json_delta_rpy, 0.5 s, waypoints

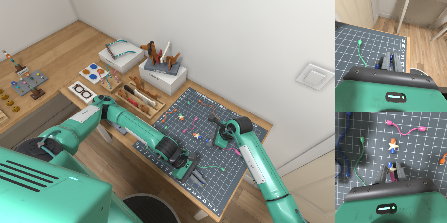R 575 -41 835, -11 38 -92, 95 30 1, 30. L 392 -112 839, 4 -82 -56, -100 -5 0, 9. Base. Camera 183 -135 1637, 41 37 -83, 63 -77 -3

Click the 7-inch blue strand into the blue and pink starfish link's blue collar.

{"right": {"position": {"x": -51.8, "y": -12.7, "z": -5.1}, "rotation": {"roll": -0.5, "pitch": 0.0, "yaw": -2.3}, "grip": 0.00}, "left": {"position": {"x": 87.0, "y": 88.2, "z": -3.5}, "rotation": {"roll": -0.2, "pitch": 0.2, "yaw": 9.7}, "grip": 0.00}, "base": {"forward": 0.6, "left": 0.0, "turn_left": 0.0}}
